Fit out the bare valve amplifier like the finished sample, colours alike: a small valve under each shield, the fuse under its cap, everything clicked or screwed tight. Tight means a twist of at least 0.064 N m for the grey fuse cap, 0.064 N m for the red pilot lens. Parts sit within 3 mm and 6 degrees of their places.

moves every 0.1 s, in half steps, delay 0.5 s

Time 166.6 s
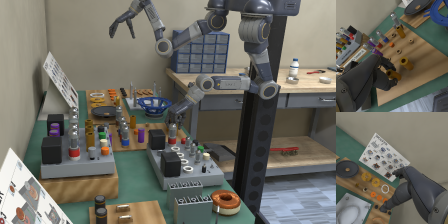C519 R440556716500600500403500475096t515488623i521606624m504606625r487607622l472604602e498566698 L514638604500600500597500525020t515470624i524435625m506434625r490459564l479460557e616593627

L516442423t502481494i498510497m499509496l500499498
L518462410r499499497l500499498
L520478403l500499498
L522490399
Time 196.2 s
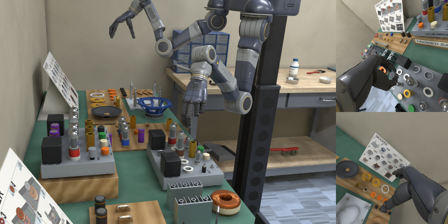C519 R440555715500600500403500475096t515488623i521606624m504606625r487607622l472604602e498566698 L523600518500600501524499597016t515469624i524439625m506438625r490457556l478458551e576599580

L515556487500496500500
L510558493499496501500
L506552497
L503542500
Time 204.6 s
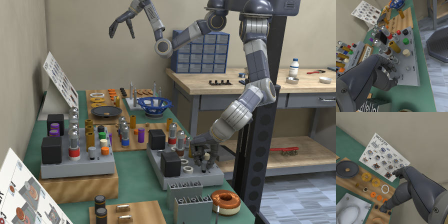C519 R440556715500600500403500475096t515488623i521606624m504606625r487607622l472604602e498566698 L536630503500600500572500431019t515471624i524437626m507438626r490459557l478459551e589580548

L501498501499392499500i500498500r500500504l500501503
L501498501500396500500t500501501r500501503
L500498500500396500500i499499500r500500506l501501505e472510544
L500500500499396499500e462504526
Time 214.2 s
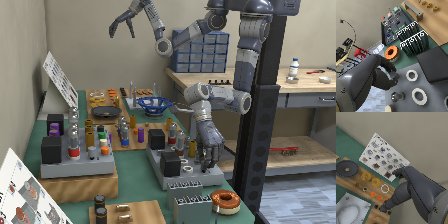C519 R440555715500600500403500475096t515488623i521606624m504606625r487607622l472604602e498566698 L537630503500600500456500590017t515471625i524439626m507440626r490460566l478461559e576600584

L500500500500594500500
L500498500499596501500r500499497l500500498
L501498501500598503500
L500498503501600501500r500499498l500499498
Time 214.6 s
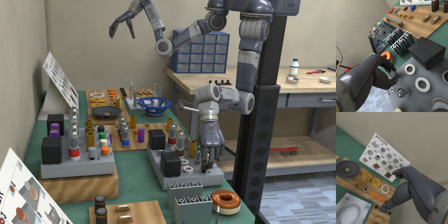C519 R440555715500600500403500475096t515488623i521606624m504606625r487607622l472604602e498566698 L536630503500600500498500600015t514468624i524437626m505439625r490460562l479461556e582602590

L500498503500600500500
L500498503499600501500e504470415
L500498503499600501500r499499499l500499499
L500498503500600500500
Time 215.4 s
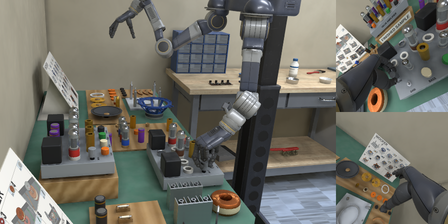C519 R440555715500600500403500475096t515488623i521606624m504606625r487607622l472604602e498566698 L536631503500600500599500512015t514468625i524438625m506439625r490459557l479460552e584597573

L503500503500466500500t500502500i500497500m500497500
L504500504500410500500t500503500i500496500m500496500
L504498504500392500500t501505499i500495500m500495500r499501502l501500502
L501498501500390500500i500497500m500496500r500503503l501500503
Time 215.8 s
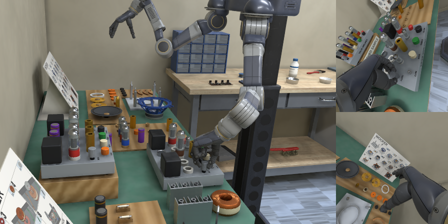C519 R440555715500600500403500475096t515488623i521606624m504606625r487607622l472604602e498566698 L536631503500600500580500440015t514468625i524438625m506439625r490458557l478459552e582585554

L500498500500390500500t501502500r500501506l500501503
L501500501500390500500r500500504l500501505
L500500503499392499500r500500503
L501498501499392499500r500500502l501500504
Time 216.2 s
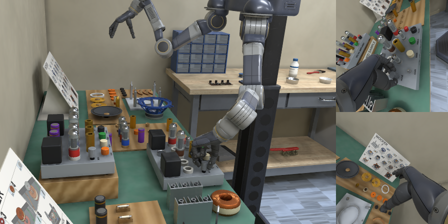C519 R440555715500600500403500475096t515488623i521606624m504606625r487607622l472604602e498566698 L536631503500600500585500448021t514472625i524435626m506436626r491458557l478460552e582587557

L501496501499394501500r500500502
L500498500499398501500r500500502e484506545
L500500500500400500500e468502527
L499500501501400499500r500500501
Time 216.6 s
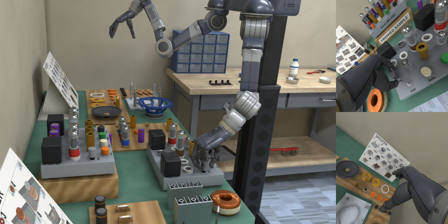C519 R440555715500600500403500475096t515488623i521606624m504606625r487607622l472604602e498566698 L536631503500600501596500529028t515475625i524432626m506432626r490460562l478461556e584599578

L499500501500398497500
L500500500500396497500t500493500i500506500m501505500e443486470
L500500500500392500500
L499498501500400500500t500494500i500506500m500506500
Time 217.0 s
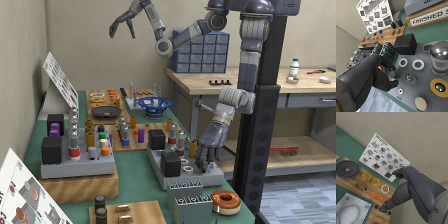C519 R440555715500600500403500475096t515488623i521606624m504606625r487607622l472604602e498566698 L537630503500600500545500589028t515475625i524432626m506432626r490460565l479461559e583602592

L500498503500442497500t500500499i500506500m500506500
L499498501501482499500i500506500m500506500
L501500501503496500500t502493498i499502499m500502499
Lt502485497i498504498m499503498r500499499l500500498
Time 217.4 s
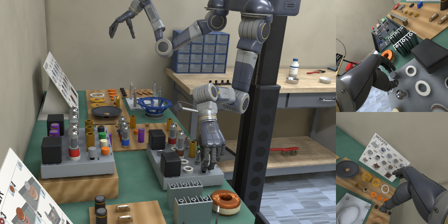C519 R440555715500600500403500475096t515488623i521606624m504606625r487607622l472604602e498566698 L537631503500600500470500595026t515474625i524433626m506433626r490460565l479461560e574601590

L500500503501512499500t503478494i498507497m499506496r500500497
L500500500501552499500t504471489i498513495m499511494l500500497
L503500500501590501500t504471489i498516494m500512494r500500497
L503498500500604503500r500500497l501499498
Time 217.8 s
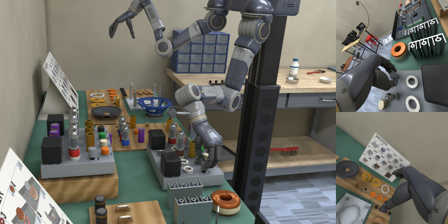C519 R440556715500600500403500475096t515488623i521606624m504606625r487607622l472604602e498566698 L536630503500600499430501572018t514472625i525439626m507439626r490460565l479461560e565597585

L503498500500604500500l501499498
L500498500499602499500r500500497l501499498e545508513
L499498501499600501500e540504493
L499498501500600503500i496515494r499499497l500500498e532498476
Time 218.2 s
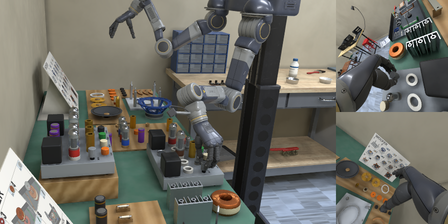C519 R440556715500600500403500475096t515488623i521606624m504606625r487607622l472604602e498566698 L536631503500600501443500582014t514468624i524438626m506440625r491460563l479461557e568598587

L500498503500604500500e522494456
L500500503500606500500l500500498
L500500503501608501500
L501498504501610501500r500499499l500499498
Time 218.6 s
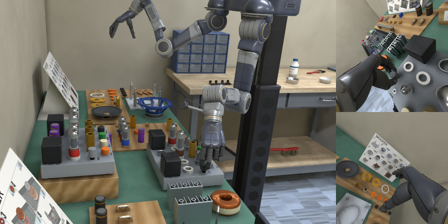C519 R440555715500600500403500475096t515488623i521606624m504606625r487607622l472604602e498566698 L537631503501600500518499598013t514468624i525439625m506440625r491460560l479460555e580602593

L501498504501610501500
L501498504500610500500
L501498504499610501500t506475490i497514495m499512495r500499499
L501498504501610501500t503488497i498506498m500505498
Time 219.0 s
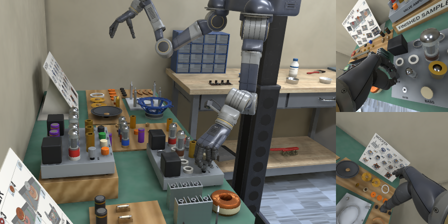C519 R440555715500600500403500475096t515488623i521606624m504606625r487607622l472604602e498566698 L536631503501600500582499557014t513468624i525439625m506440625r490459557l479460553e585601584

L501498504500606500500t500501500i500499500m500499500r500501500
L504498504500542500500t499502500i500498500m500498500r500501501
L504498504500454500500t499502500i500497500m500497500
L503498503500404500500t500503500i500497500m500496500e532564574
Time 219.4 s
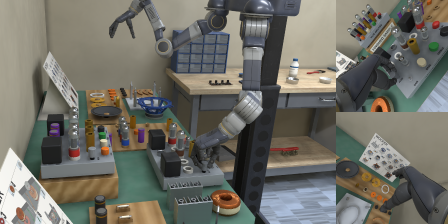C519 R440555715500600500403500475096t515488623i521606624m504606625r487607622l472604602e498566698 L536631503501600500597499477014t512468624i525439625m506439625r490458557l478459551e584593564

L503498503499392501500t502505500i500495500m500494500r500501502l500500502
L501498501499390501500t502504500r500499504l500501503
L501500501500390500500t502502500i499498500r500501506l501502506
L500500503500392500500i499499500r500501504l500501503
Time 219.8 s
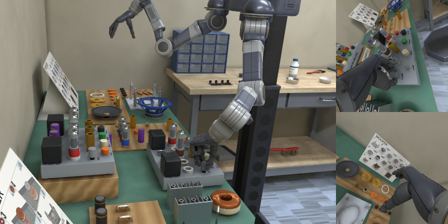C519 R440555715500600500403500475096t515488623i521606624m504606625r487607622l472604602e498566698 L536631503500600500565500424018t513470625i525437626m506438625r490459556l478459551e580581549

L500498503500392500500r500500502
L501498501500392500500r500500502l500500502
L500498500500396500500l500500502e489510559
L500498500499398499500r500500502e477504543
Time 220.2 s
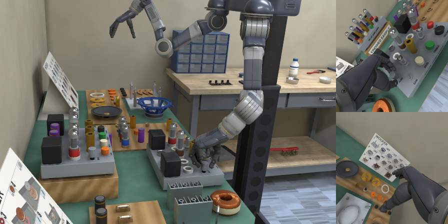C519 R440555715500600500403500475096t515488623i521606624m504606625r487607622l472604602e498566698 L537631503500600500600500491027t513475625i525433625m506432625r490459559l478459553e585595568

L500500500499396499500r500500502l500500502e468500524
L500500500500396500500
L500500500500396500500e451492482
L500500500500396497500t501494500i500505500m500505500l501501501
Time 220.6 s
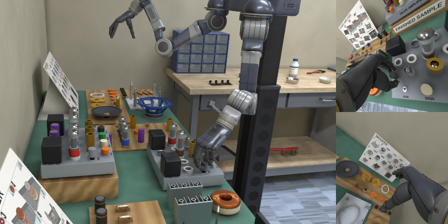C519 R440555715500600500403500475096t515488623i521606624m504606625r487607622l472604602e498566698 L536631503500600501574499567029t514475625i524432625m506431625r490460563l478460556e585601587

L499500501501394499500
L500498503501412499500t500494500i500506500m500505500
L500498503500454497500t500500499i500506500m500505500
Li500506500m500505500
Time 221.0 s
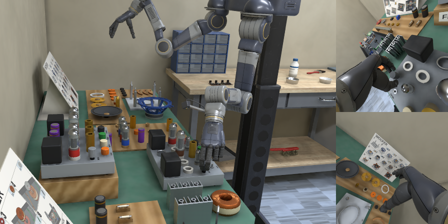C519 R440555715500600500403500475096t515488623i521606624m504606625r487607622l472604602e498566698 L536630503499600500505500600029t514475625i524432625m506431625r490460566l478460559e579602593

Li500501500m500505500
Lm500505500
Li499501499m500501499
Lt501490498i499508498m500504498r500500499l500500499
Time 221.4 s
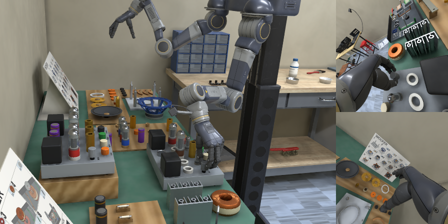C519 R440555715500600500403500475096t515488623i521606624m504606625r487607622l472604602e498566698 L537631503499600500436500577020t514471625i524437626m506436625r490460566l479461560e566598586

L497500503501500501500t502481495i498513496m500508496r500500497l500500497
Lt502480494i498513496m499509496l501500497
Lt503479493i497514495m499511495r500500497
Lt504477492i497515494m499512494r500500497l501499497
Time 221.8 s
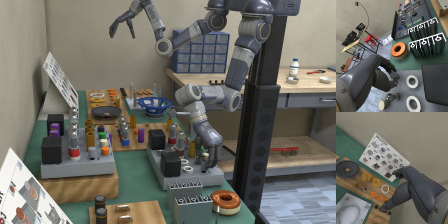C519 R440555715500600500403500475096t515488623i521606624m504606625r487607622l472604602e498566698 L537630503500600500431501573018t514473624i524439626m506441626r490460566l479461560e565597585

Lt504475491i497517494m500512494
L499500501500506500500t505475491r500500497l500500498
L499500501500540500500r500500497l500500498
L499500501501578501500l500500498
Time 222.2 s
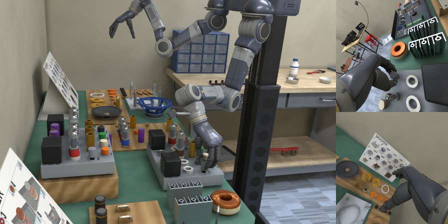C519 R440555715500600500403500475096t515488623i521606624m504606625r487607622l472604602e498566698 L537631503500600500431500573014t514470624i524440626m506442625r490460563l479461557e565597585

L497500503501598501500
L497500503499600501500r499499498l500499498
L496500504499576501500
L497500506499548501500
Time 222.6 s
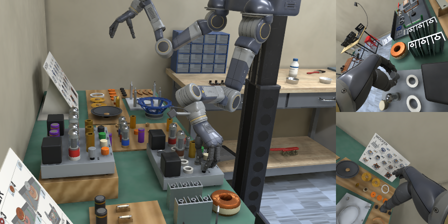C519 R440555715500600500403500475096t515488623i521606624m504606625r487607622l472604602e498566698 L537631503501600500435500576013t513470624i525441626m506442625r491460560l479461554e565597585

L497500506500536500500i496516493r500498499l500499499
L497500506500534500500
L497500506501534501500
L497498506501534501500
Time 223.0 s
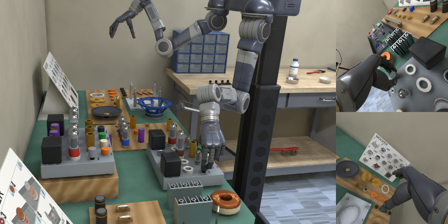C519 R440555715500600500403500475096t515488623i521606624m504606625r487607622l472604602e498566698 L537631503500600500498500600013t513470624i525440626m507442625r490460557l479460552e577601592

L497500506500534500500t507475491r500499500
L498500507500534500500
L498498507501534501500
L498500507501534501500
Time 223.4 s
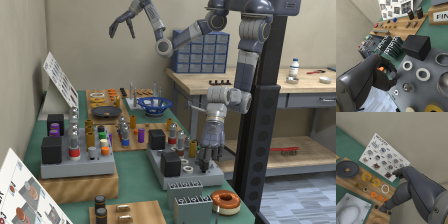C519 R440555715500600500403500475096t515488623i521606624m504606625r487607622l472604602e498566698 L537631503500600499525500597013t513470624i525441626m507442625r490458556l478459551e579602594

L498500507500534500500
L498498507500534500500
L498498507500532500500
L498500507503532500500
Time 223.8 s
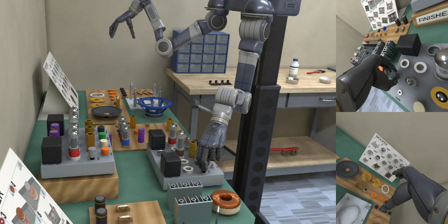C519 R440555715500600500403500475096t515488623i521606624m504606625r487607622l472604602e498566698 L537631503500600500548500588013t514470624i525440626m507442625r490457556l478459551e580602593

L498500507503534500500
L500500508500534500500
L500498508500534500500
L500498508503534500500
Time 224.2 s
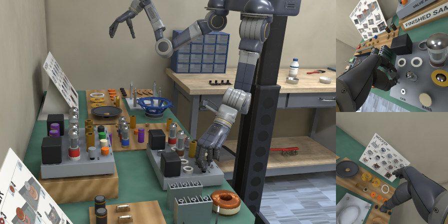C519 R440555715500600500403500475096t515488623i521606624m504606625r487607622l472604602e498566698 L536631503500600499568501574013t514470624i525440626m507442625r490457556l478459551e579601591

L500500508501534501500
L498500510500534500500
L499498511501534499500t501474490i496518493m499509495
L499498511503534500500
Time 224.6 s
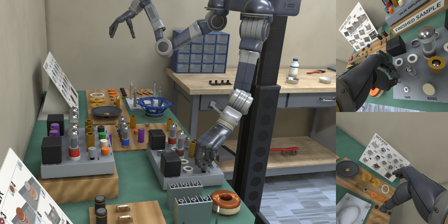C519 R440555715500600500403500475096t515488623i521606624m504606625r487607622l472604602e498566698 L536631502500600499583500555014t516470624i525440626m507443625r490457556l478459551e578601587

L499498511501534501500t498475490
L501498510500534500500
L501498510501536499500t496476491
L499498511501534499500
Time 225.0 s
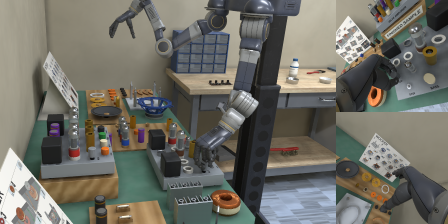C519 R440555715500600500403500475096t515488623i521606624m504606625r487607622l472604602e498566698 L536631502500600499594500534013t519470624i525439626m506444624r490457556l478459551e577599581

L499498511501522501500t493477490i496520492m501506496
L502498511501510501500t491476490m501505497
hold
L501498513501504499500t489477491i498521492
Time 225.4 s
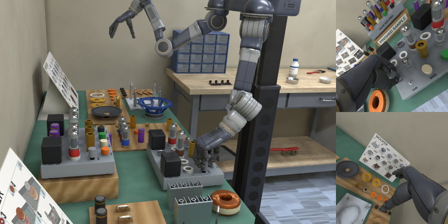C519 R440555715500600500403500475096t515488623i521606624m504606625r487607622l472604602e498566698 L536631502500600499599500510011t521468624i524438626m505445624r490457556l478459551e576597576

Lt494482494i498517494m500504498
Lt496493498i499507498m500502499
L501500513503506500500t500501500i499499500m500499500
Lt500502500i499498500m500497500
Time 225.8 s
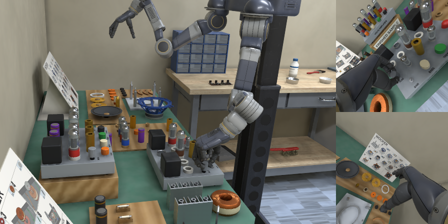C519 R440555715500600501403500475096t515488623i521606624m504606625r487607622l472604602e498566698 L536631502499600499600501499011t523468623i523438626m505446624r490457556l478459551e576595572

L499498511501502499500t500503500i499497500m500496500
L499478511501500499500t499504500i499496500m500495500
L501454510t496506500i500495499m501489500r500500503l501502502
L497428511500498500500t495503500i501497499m501489500r500501504l500502505
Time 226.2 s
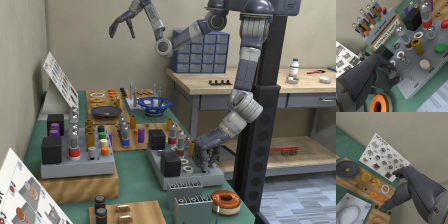C519 R440555715500600500403500475096t515488623i521606624m504606625r487607622l472604602e498566698 L536631502500600499600500498012t523469624i523437626m505446624r490457556l478459551e576595572

L489412518500494500500t494501501m501492501r500504505
L478414536500488500500i501500500m501498501r500502505
L468426554500482500500t497503501i500497500m501497501r499500504l500499503
L457446572500478500500i500497500r500499503l500499503
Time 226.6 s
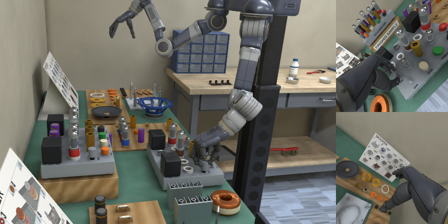C519 R440555715500600500403500475096t515488623i521606624m504606625r487607622l472604602e498566698 L536628503500600500600500497022t523473624i522433626m505440624r490457556l478459551e575595571

L449468581501474501500t499503500m500497500r500500502l501500502
L448486585501472501500r500500502l501500501
L446498587500472500500r500501501l500500501
L446502587500472500500l500501501
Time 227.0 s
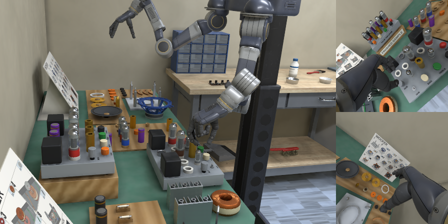C519 R440555715500600500403500475096t515488623i521606624m504606625r487607622l472604602e498566698 L532610509500600500600500504029t516475625i523431625m506431625r490460562l478461556e573595571

L445502585501470501500
L445504585501470501500
L446504587500472500500
L446502587500472500500
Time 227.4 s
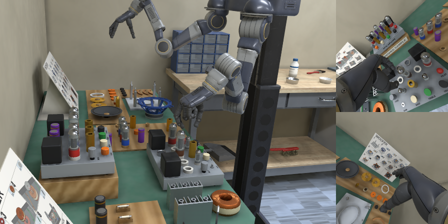C519 R440555715500600500403500475096t515488623i521606624m504606625r487607622l472604602e498566698 L521604527500600500597500524036t515478625i523428625m506428625r490459565l479460558e573599582

L445502585501470501500
L445504585501470501500
L445504585500472500500
L445504585500472500500
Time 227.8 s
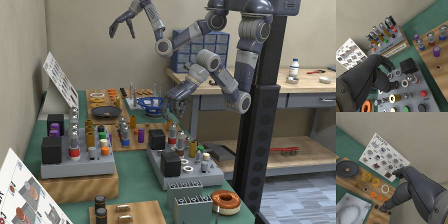C519 R440555715500600500403500475096t515488623i521606624m504606625r487607622l472604602e498566698 L508605546500600500589500545036t515478625i523428625m506428625r490460566l478461559e578602593

L446502584501470501500
L448506585501470501500
L446510584500472500500e435480503
L454516574500474500500
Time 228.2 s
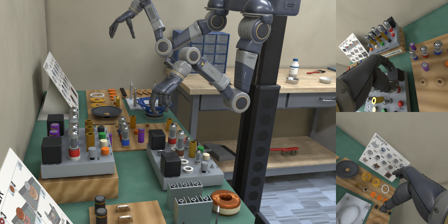C519 R440555715500600500403500475096t515488623i521606624m504606625r487607622l472604602e498566698 L496606565500600499578500563036t515478625i523428625m506428625r490460566l478461559e577602596

L462524562501478501500
L469534550503484500500
L477538537503486500500
L483544529501490501500
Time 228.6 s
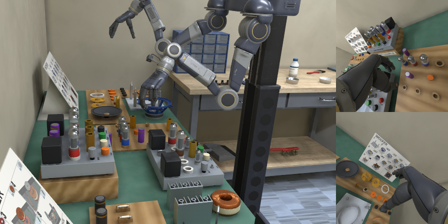C519 R440555715500600500403500475096t515488623i521606624m504606625r487607622l472604602e498566698 L483607584500600499562500578036t515478625i523428625m506428625r490460566l478461559e567600597

L488550522501492501500
L491554517500494500500
L494556511500496500500
L498558507
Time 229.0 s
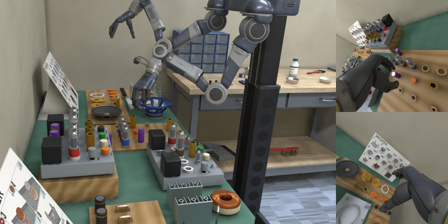C519 R440556716500600500403500475096t515488623i521606624m504606625r487607622l472604602e498566698 L474614597501600500549500587036t515478625i523428625m506428625r490460566l478461559e557596599

L501558501
L504550499
L503540497
L501524499
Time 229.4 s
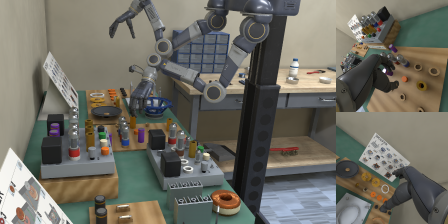C519 R440555716500600500403500475096t515488623i521606624m504606625r487607622l472604602e498566698 L471625602501600500544500590036t515478625i523428625m506428625r490460566l478461559e555595601

hold
hold
hold
hold
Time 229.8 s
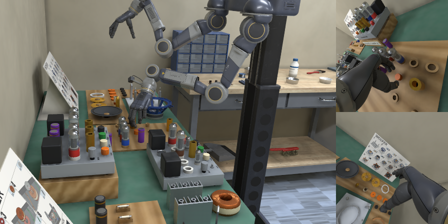C519 R440555716500600500403500475096t515488623i521606624m504606625r487607622l472604602e498566698 L471637603501600500543500590036t515478625i523428625m506428625r490460566l478461559e557596602

hold
L504498496
L504496496
hold
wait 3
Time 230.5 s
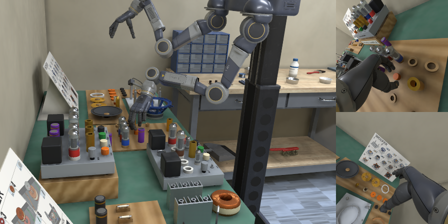C519 R440555716500600500403500475096t515488623i521606624m504606625r487607622l472604602e498566698 L471639603500600500544500590036t515478625i523428625m506428625r490460566l478461559e558596602

hold
L503510500
L503520500t500495500i500504500m500504500
L503526500t500494500i500505500m500505500
L504526499t500494500i500505500m500505500
L503516500t500495500i500505500m500505500
Lt500495500i500505500m500505500
